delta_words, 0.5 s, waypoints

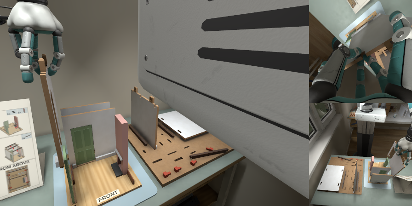R -281 81 408, 0 100 0, 85 0 52, 5, tips 0 -11 146, 89 -29 145, 6 8 147, -6 8 146, -89 -29 145. Base. Camera 469, 2 36 93, 100 -5 0

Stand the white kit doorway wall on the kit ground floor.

R right 5 down 2 away 4 tipaway 1 tipleft 1 open 6t500525482i500500500m489478483r511482486l500500500 B500500500
